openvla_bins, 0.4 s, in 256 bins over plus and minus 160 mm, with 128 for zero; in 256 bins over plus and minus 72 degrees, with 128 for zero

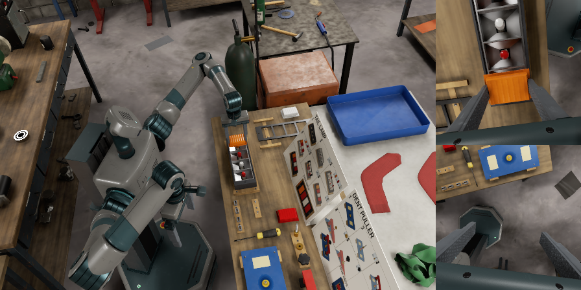R -108 256 1258, 10 66 74, -26 74 -62, 128. L 95 -31 1943, 11 66 74, -99 16 0, 75. Base. Camera 1541, -11 -66 -75

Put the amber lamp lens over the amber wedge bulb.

128 128 128 128 128 128 255 130 139 140 128 128 128 129 128 128 128
